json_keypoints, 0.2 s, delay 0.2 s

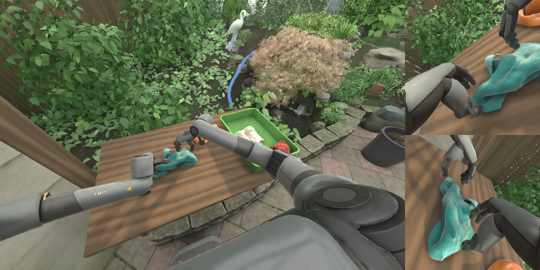R 595 -88 64, 0 1 -100, 42 91 1, 55, tips 17 11 124, 27 82 125, 6 83 124, -16 83 121. L 538 93 60, 1 0 -100, -99 -14 -1, 50, tips 17 -14 124, 27 -80 125, 6 -80 125, -16 -81 121. Base. Camera 125 -27 680, 64 -23 -73, -33 -94 0
{"right": {"points": [594.4, -89.4, 184.4, 579.0, -122.1, 64.1, 610.4, -54.3, 64.8], "thumb": [16.6, 11.4, 123.7], "index": [26.8, 82.4, 124.8], "middle": [5.6, 82.7, 124.3], "ring": [-15.8, 82.7, 121.4]}, "left": {"points": [536.5, 93.3, 179.7, 503.3, 88.1, 59.4, 572.2, 98.0, 60.1], "thumb": [16.9, -13.9, 123.7], "index": [26.6, -79.9, 124.7], "middle": [5.6, -80.2, 124.6], "ring": [-15.6, -80.7, 121.3]}, "base": [0.0, 0.0, 0.000]}

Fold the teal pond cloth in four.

{"right": {"points": [601.1, -85.3, 170.6, 590.9, -119.5, 50.0, 611.5, -47.4, 51.1], "thumb": [16.7, 11.1, 123.6], "index": [26.3, 82.6, 124.8], "middle": [5.6, 82.9, 124.3], "ring": [-15.4, 82.9, 121.4]}, "left": {"points": [537.9, 88.6, 169.3, 506.2, 82.2, 48.8, 572.6, 95.7, 49.7], "thumb": [16.9, -14.9, 123.7], "index": [26.6, -78.9, 124.7], "middle": [5.6, -79.4, 124.6], "ring": [-15.6, -80.1, 120.5]}}
